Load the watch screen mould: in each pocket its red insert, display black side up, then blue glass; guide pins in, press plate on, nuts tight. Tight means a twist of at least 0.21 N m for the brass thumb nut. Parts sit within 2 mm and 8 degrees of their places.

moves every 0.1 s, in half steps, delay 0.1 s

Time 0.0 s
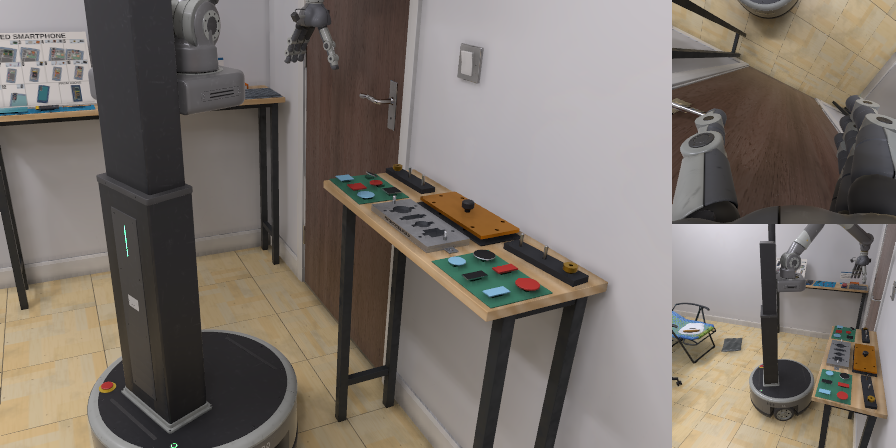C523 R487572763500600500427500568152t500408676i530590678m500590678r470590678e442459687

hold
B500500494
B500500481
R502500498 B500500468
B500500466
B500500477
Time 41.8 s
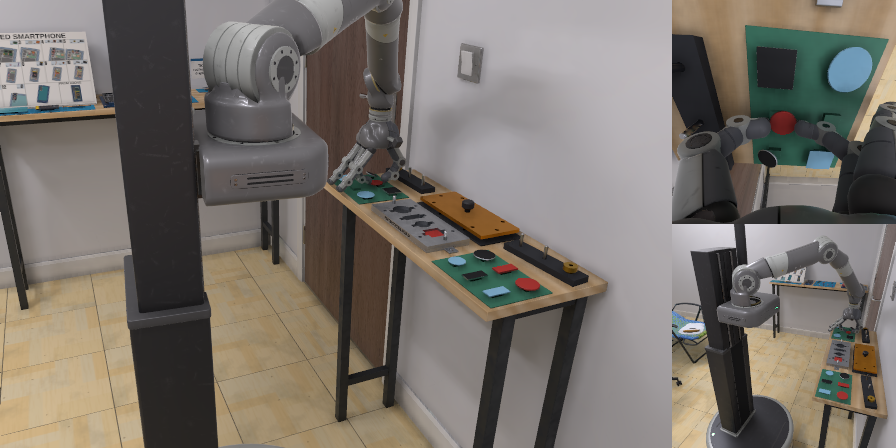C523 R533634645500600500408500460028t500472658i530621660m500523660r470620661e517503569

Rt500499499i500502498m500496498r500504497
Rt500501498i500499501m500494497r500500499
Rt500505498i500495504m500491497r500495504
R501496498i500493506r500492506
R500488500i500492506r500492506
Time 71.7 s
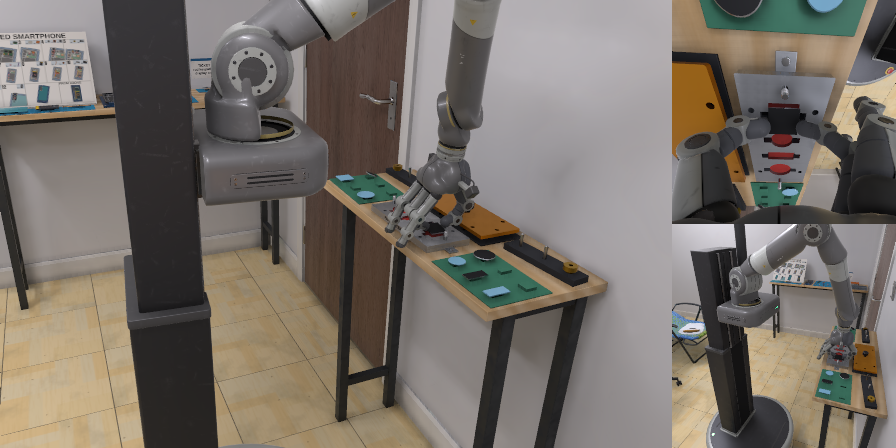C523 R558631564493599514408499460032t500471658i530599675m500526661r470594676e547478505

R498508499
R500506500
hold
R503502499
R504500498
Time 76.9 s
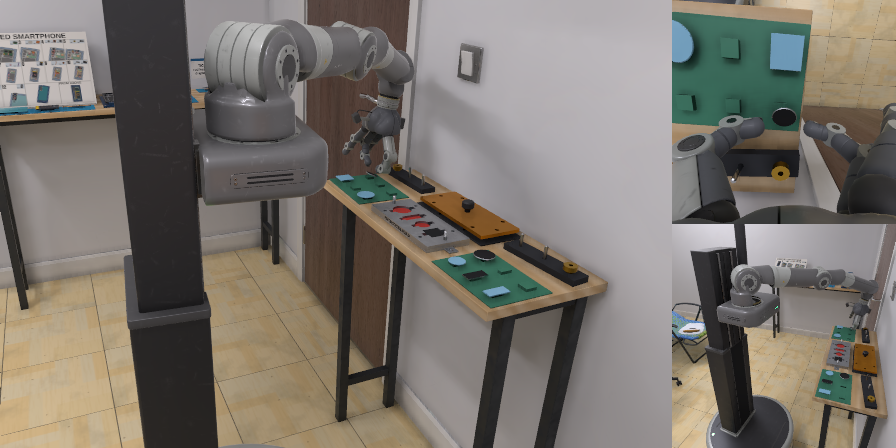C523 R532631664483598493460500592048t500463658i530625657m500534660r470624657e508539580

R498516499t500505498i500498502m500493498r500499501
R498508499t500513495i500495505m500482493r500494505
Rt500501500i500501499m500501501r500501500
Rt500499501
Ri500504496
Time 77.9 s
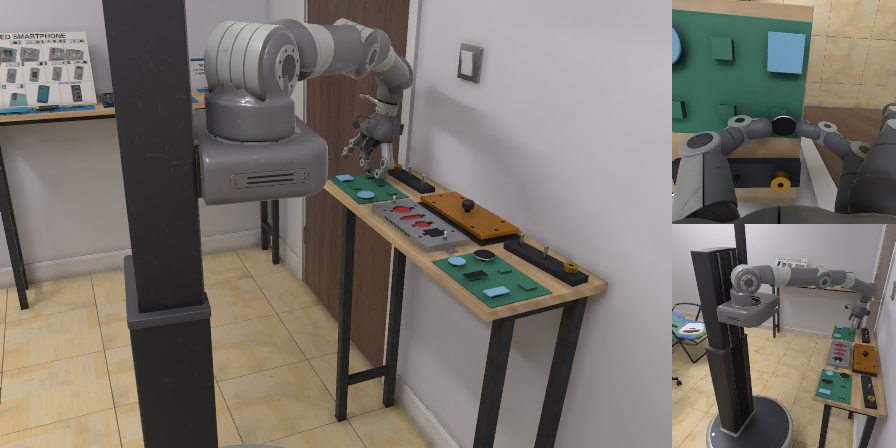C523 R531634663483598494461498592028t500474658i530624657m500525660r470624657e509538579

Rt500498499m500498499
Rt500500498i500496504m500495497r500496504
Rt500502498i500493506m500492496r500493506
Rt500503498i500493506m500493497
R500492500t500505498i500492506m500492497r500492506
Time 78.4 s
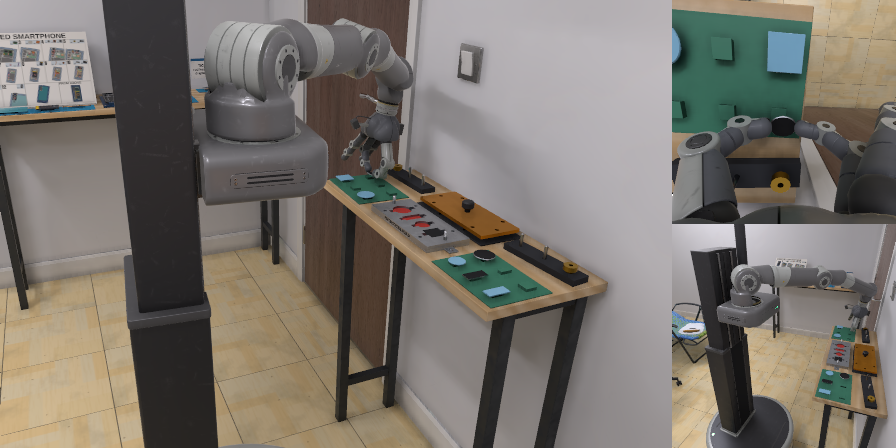C523 R531634663483598494461498592027t500473658i530620661m500523660r470620661e509538579

R501480498t500506498i500492506r500492506
R504464493i500492506r500492506
R505454484500498500500i500492505r500492505
R509464468503488499500i500492505r500492505
R511480453507478500500i500492505r500492505
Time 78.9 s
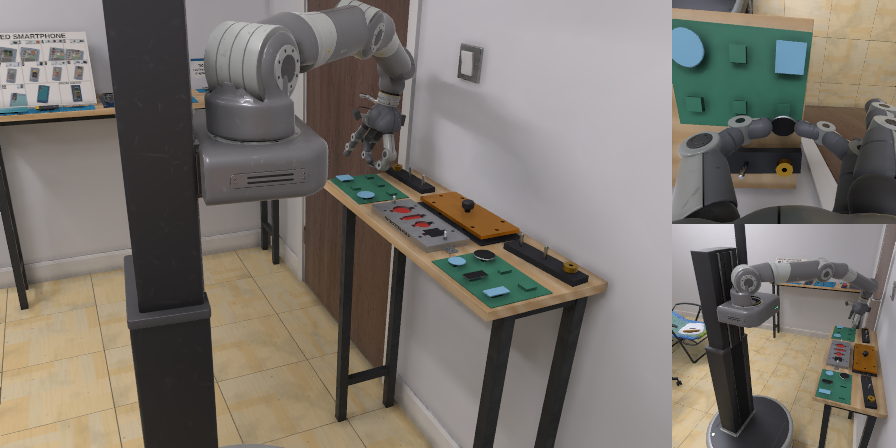C523 R532627661483598494459498591027t500473658i530609669m500523660r470609669e511527578

R512486447509474501500i500492505r500492505
R516488440509470501500i500493504r500492504
R520494426510462499500
R521498411513456498500
R524500398513452498500r500497501
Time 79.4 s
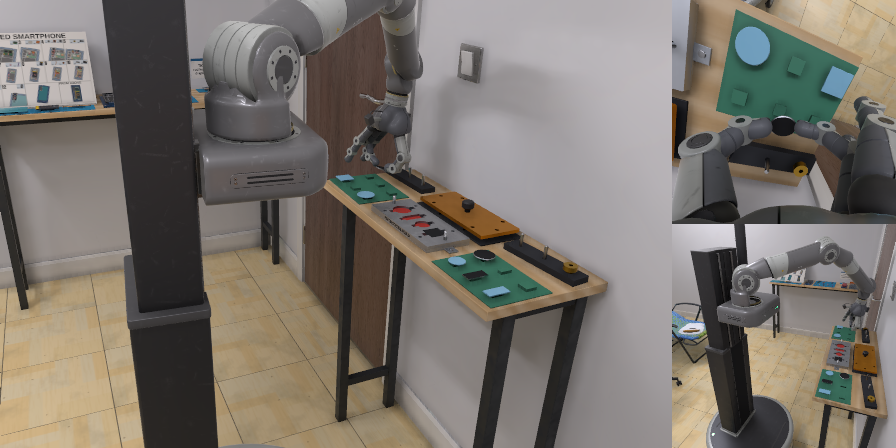C523 R536624644485599499433491574027t500473658i530599675m500523660r470598675e521504567

R526500395513450498500
R525500397514448496500
R525500397512448495500
R525500397510450494500
R525500397510450494500
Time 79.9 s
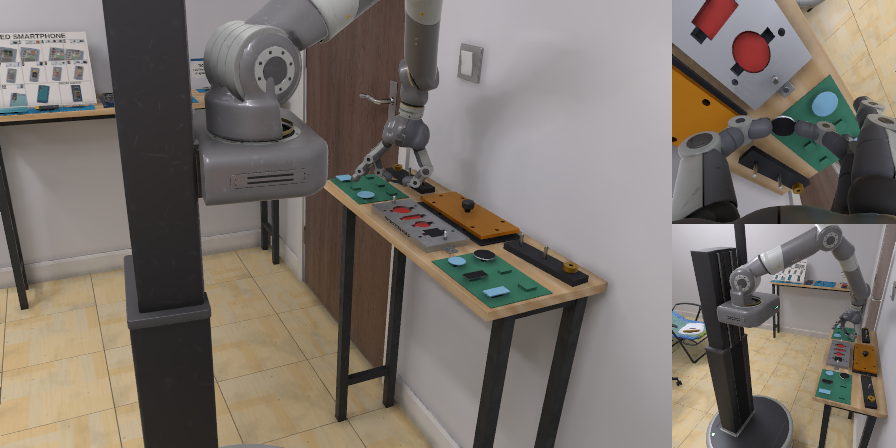C523 R543624615488599506406487531027t500473658i530599675m500523660r470595676e533486546

R526500399512448495500
R527500398511448493500
R527500398511450493500
R525502401511452493500
R522514409509456492500
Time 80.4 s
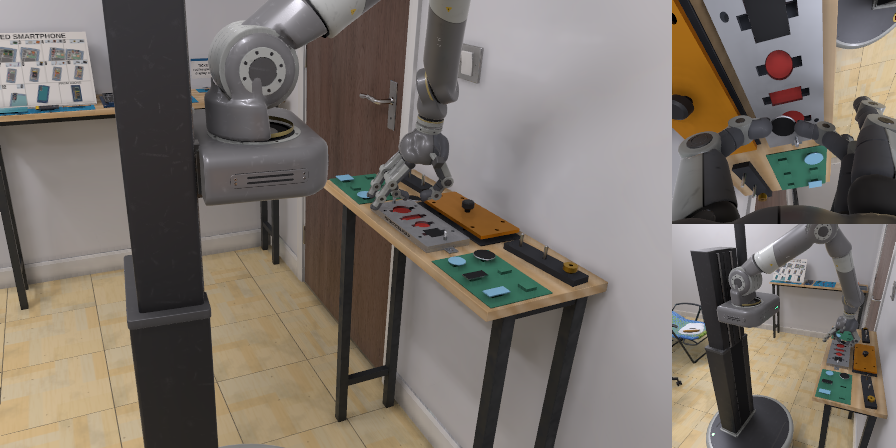C523 R551624587491599512402494481027t500473658i530599675m500523660r470595676e541478523

R518522425507464492500
R507526460502482497500
R502524489500494500500
R501518503
hold
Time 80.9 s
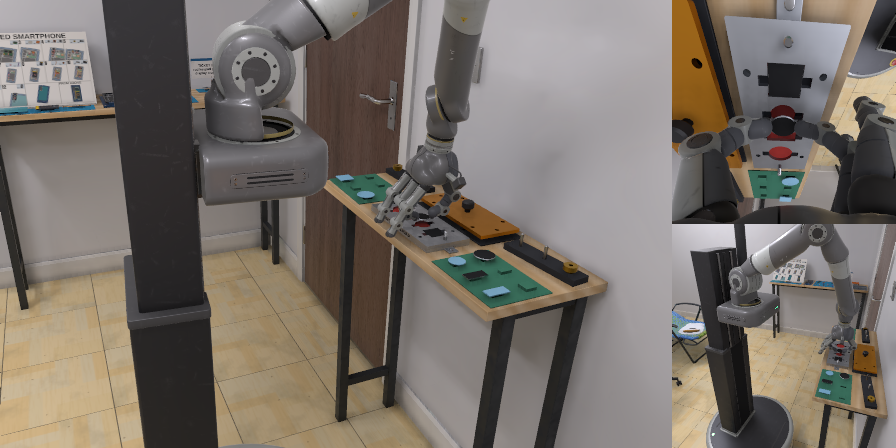C523 R554630574492599515409499459027t500473658i530599675m500523660r470595676e546479511

R500502500
hold
hold
hold
hold
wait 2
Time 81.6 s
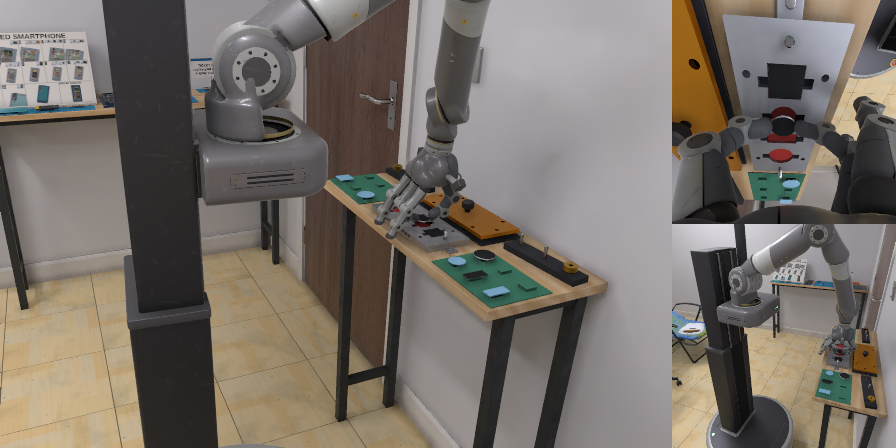C523 R554631574492599515408499460027t500473658i530599675m500523660r470595676e546480512

R501508494515502506500
R503512490528502512500
R504510489521502508500
hold
R498504503502500501500
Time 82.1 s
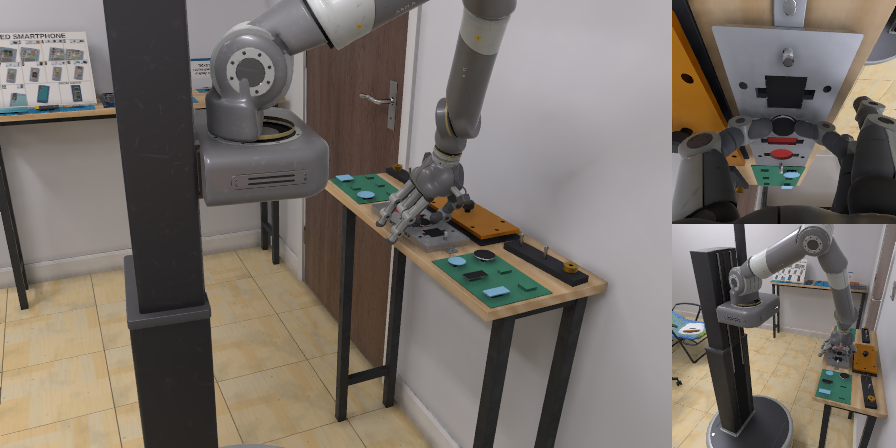C523 R555632573488595528408499461027t500473658i530599675m500523660r470595676e552485500

R500504500
R504502493
hold
hold
R502502492t500502499m500496498
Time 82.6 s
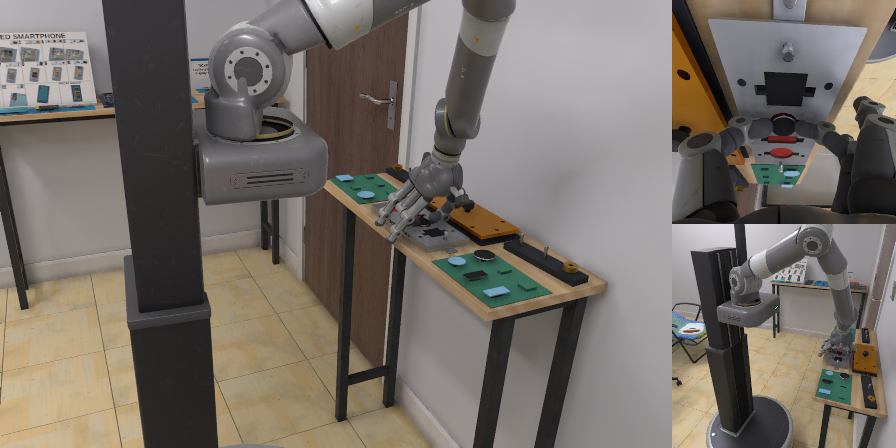C523 R554632574487595528408499461027t500473658i530599675m500524661r470595676e552486498

R502500492t500500499m500499500
Rt500498500m500502500
R502494492t500497500m500503500
R504476489t500495500m500505500
R505458484t500491501i500511494m500510500r500512494
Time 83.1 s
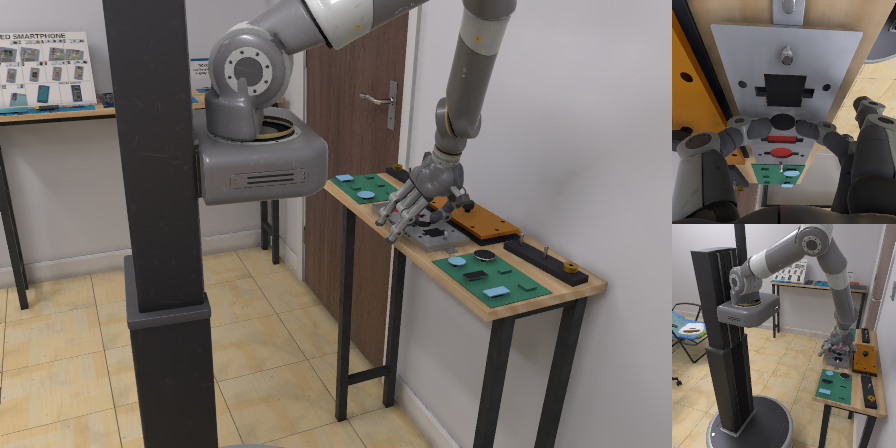C523 R554631573487595528408499461031t500472658i530599675m500526661r470595676e552485498

R512462456495498497500i500516490r500517491
R521474424489498496500t500494500i500519487m500506499r500517490
R526488407485500494500i500515488r500516489
R528496399483500493500i500511491r500514490
R528500399483500493500i500507494e477470484
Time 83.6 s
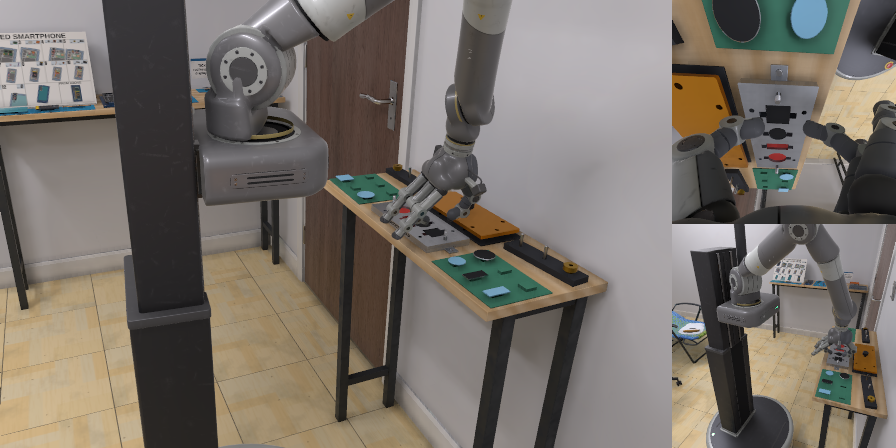C523 R560624555491598520408500460047t500464658i530619662m500534660r470616664e547476489

R529500397483500493500r500506495e478474485
R529500397483500493500i500502498e480478486
R529502397483500493500e484480488
R527506405485500494500e488486493
R523512416487500495500
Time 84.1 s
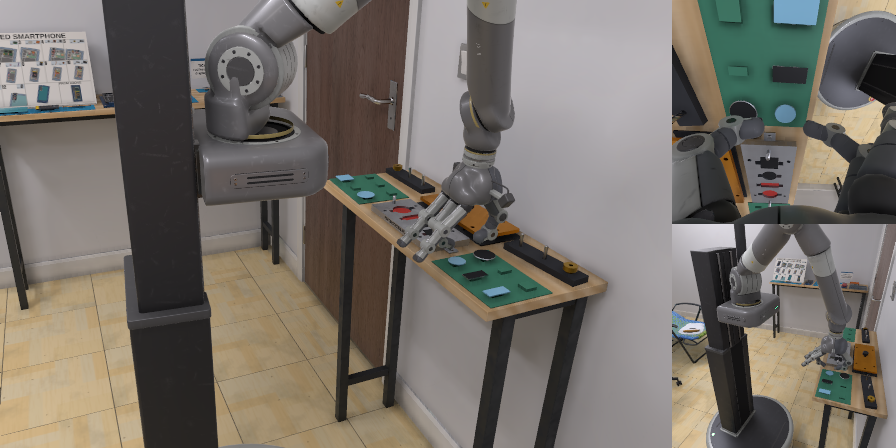C523 R568624526498600505408500460048t500463658i530624657m500534660r470624657e541469483

R515520446490500497500
R506522478
R502518497
R502510501
hold
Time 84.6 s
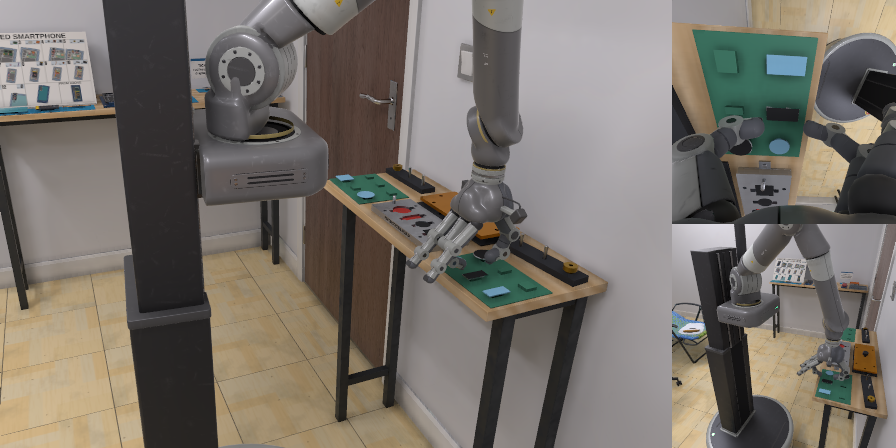C523 R571629516500600500408500460048t500463658i530624657m500534660r470625657e542471483

R500500500
hold
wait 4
R499512502
R501524503
R502526501
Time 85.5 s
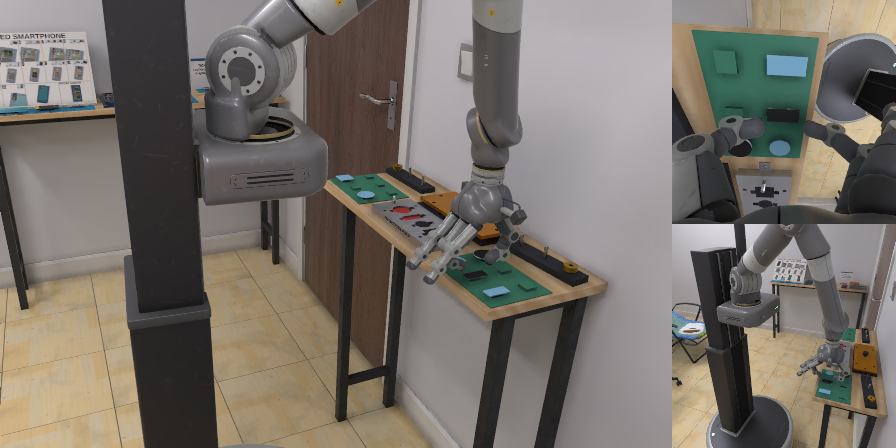C523 R571630516500600500408500460048t500463658i530624657m500534660r470625657e543471485

R500518500
R498508499
hold
R500500500
hold
Rt500504500m500496500
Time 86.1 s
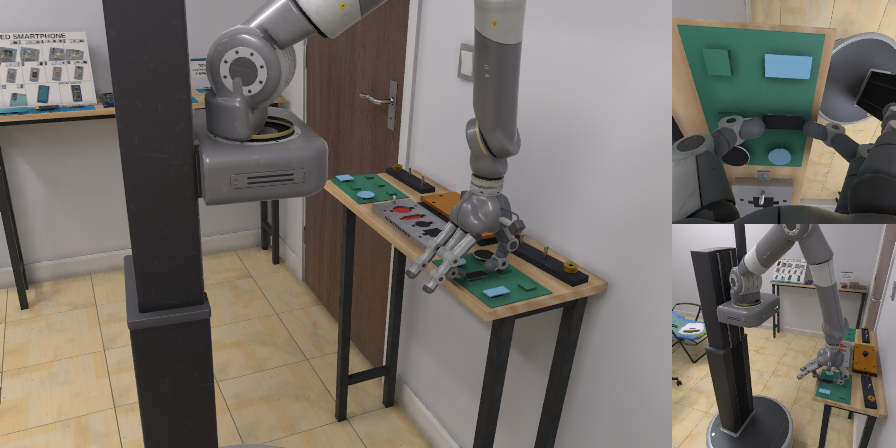C523 R571634516500600500408500460048t500463658i530624657m500534660r470625657e545474486

Rm500495500
hold
Rt500506500m500495500
Rt500502500i500500501m500498500
Rt500504499i500497503m500496498r500497502
Rt500505498i500493506m500492497r500493506
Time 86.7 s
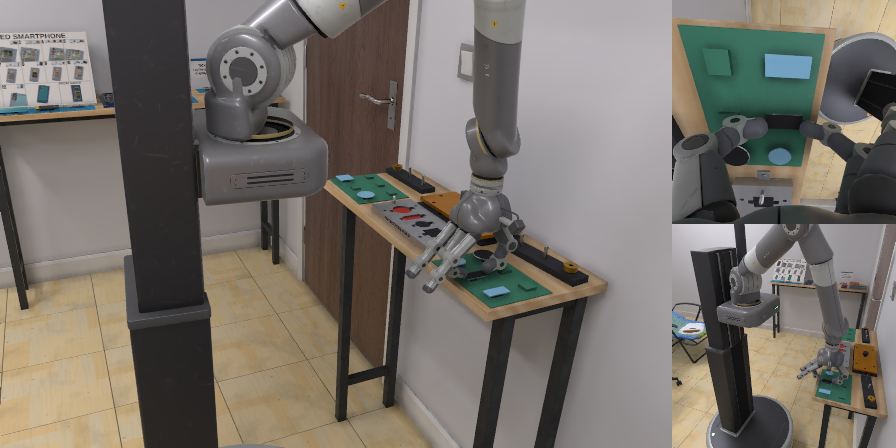C523 R571634516500600500408500460040t500468658i530625657m500530660r470625657e545474486

Ri500493506r500492507
R500500500t500506498i500492506r500492506
R500492500i500492506r500492506
R499482502i500492506r500492506
R498464508i500492505r500492505
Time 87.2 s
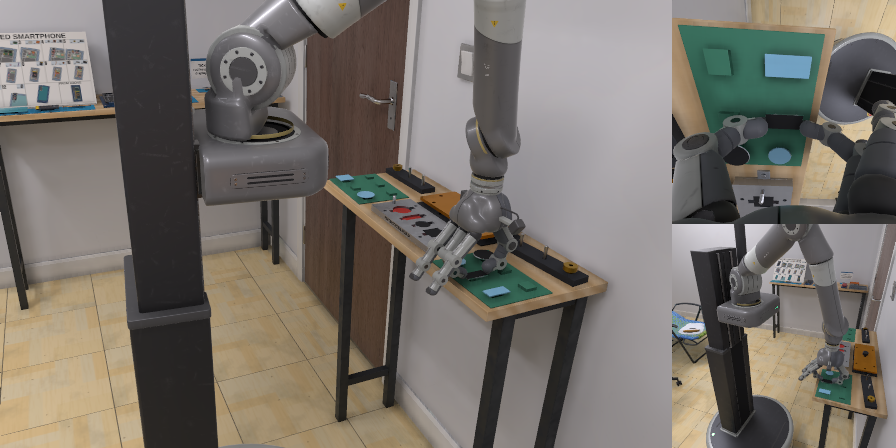C523 R571634516500600500408500460039t500468658i530615665m500530660r470614666e545474486

R494452522i500492505r500492505
R483460553503500502500i500492505r500496503
R474478582507500504500i500492505r500495503
R471492599509500505500i500492504r500496502
R469498602509500505500r500500499
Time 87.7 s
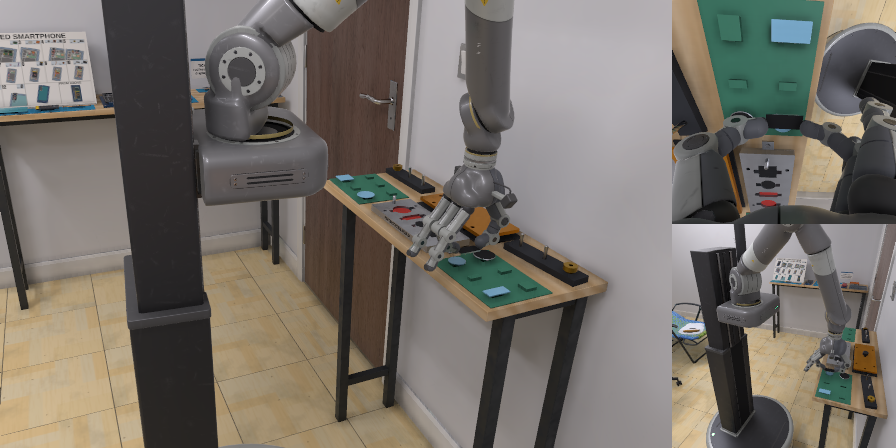C523 R567624527499600503408500460039t500468658i530603672m500530660r470606672e540468487

R469500602509500505500i500496502r500499500
R469500602509500505500i500496502r500497501
R469500602510500503500r500494503
R468500599510500503500
R467500601510500503500i500499500r500495502
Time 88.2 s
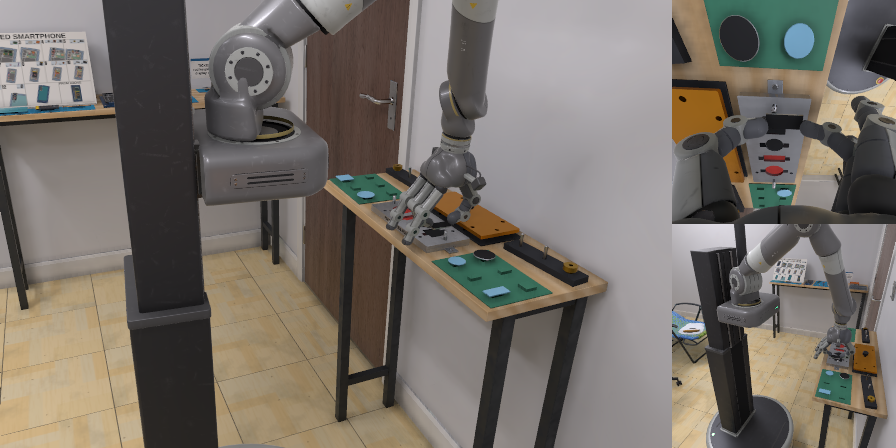C523 R558624556495599510408499460039t500468658i530596676m500530660r470600674e543472499

R468502599509500505500
R472512592509500505500
R475522580508500502500
R484526548
R492524518
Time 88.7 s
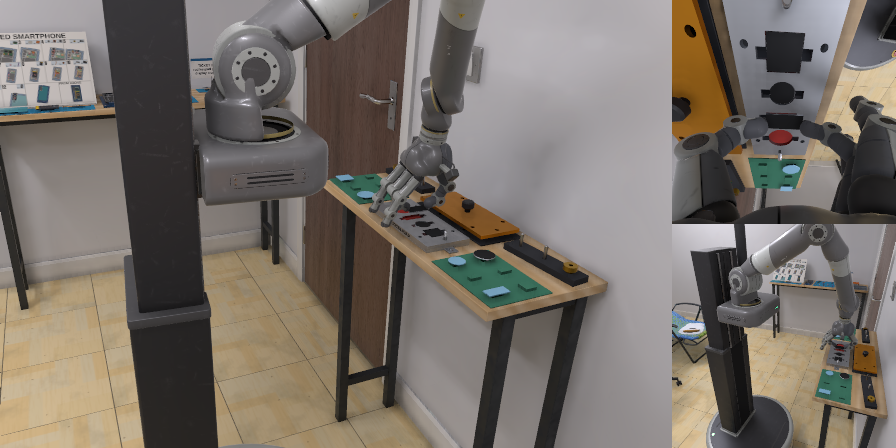C523 R550627582491598517408499460039t500468658i530594676m500530660r470595676e546479513

R500516504
R500508500502500501500
hold
R500502500
hold
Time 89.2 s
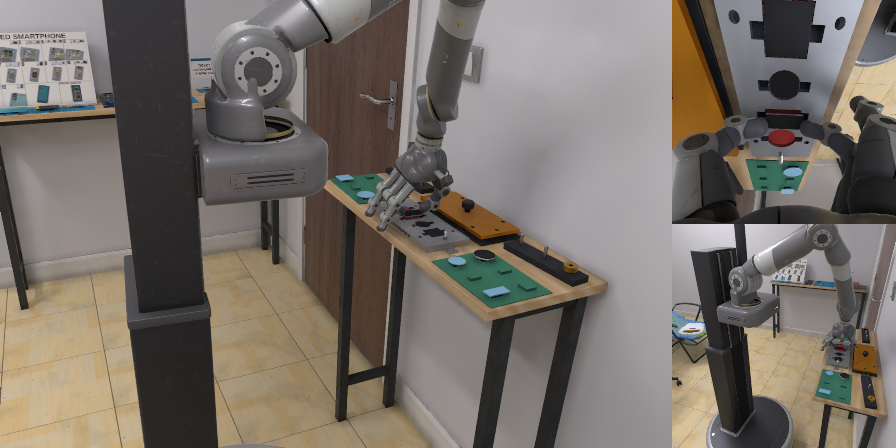C523 R549631585491598518408499460039t500468658i530594676m500530660r470595676e547482516

hold
hold
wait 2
R501502498501498498500
R503506499
R502508501
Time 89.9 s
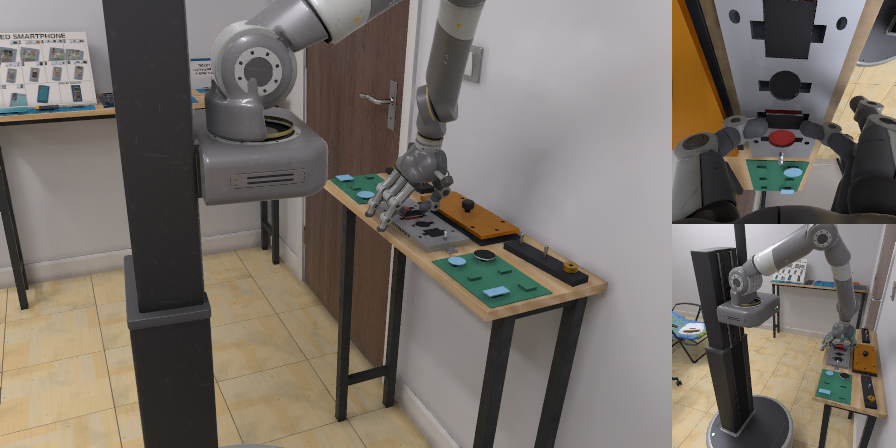C523 R549631585491598519408499460039t500468658i530594676m500530660r470595676e547482516

R502506501
hold
R503500499
R502500497
hold
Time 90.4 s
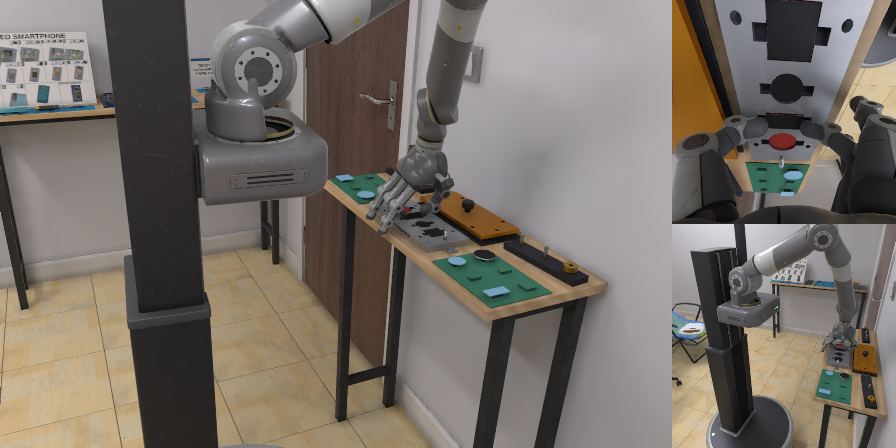C523 R550632585491598519409500460039t500468658i530594676m500530660r470595676e547483517

R499500497
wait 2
Rt500504498m500494498
R501498498t500501499m500498499
Rt500499500m500501500
R501494498t500497500m500502500
R502476497t500496500m500504500
